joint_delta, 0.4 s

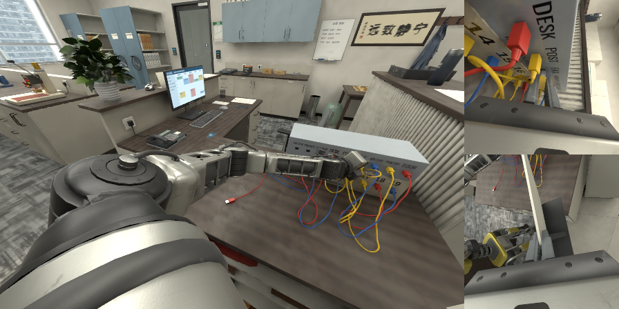R joints 131 65 -122 81 -41 88 -35, 453 -324 328, 4 58 -82, 77 -54 -35, 4. L joints 61 30 -72 69 -1 -27 143, 725 166 143, 95 -17 -28, 20 -36 91, 12. Torso joints 462. Base. Head 55 35. Camera 91 72 502, 47 67 -57, 82 -57 0

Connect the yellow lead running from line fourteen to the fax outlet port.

R500500500498503503501496 L403454688499545499289488 T501 B500500500
